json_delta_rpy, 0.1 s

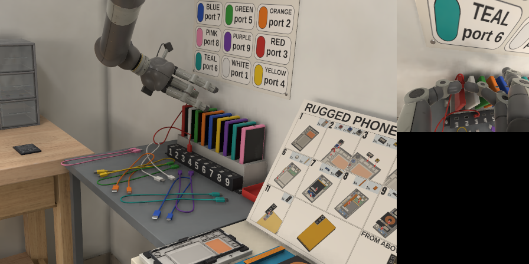R 839 -54 186, 71 -47 -52, -46 -87 16, 4, tips 0 -15 158, 30 95 177, 0 13 161, -30 95 176. Base. Camera -263 -810 473, 80 53 -29, 56 -83 4

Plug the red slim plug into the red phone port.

{"arm": {"position": {"x": 0.1, "y": -0.6, "z": -1.3}, "grip": 0.00}}
